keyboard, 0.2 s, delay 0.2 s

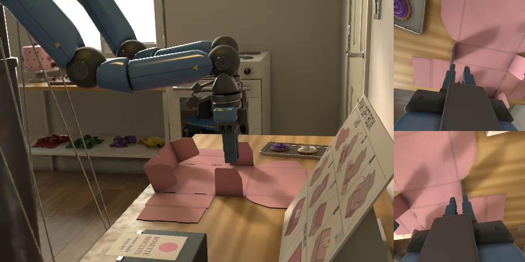R 68 336 1063, 6 100 -2, -23 -1 -97, 17. L 88 326 1257, 8 100 -2, -23 0 -97, 21. Base. Camera 435, -1 25 97, 100 4 0

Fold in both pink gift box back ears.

R> z25 L> r1 w1 z21
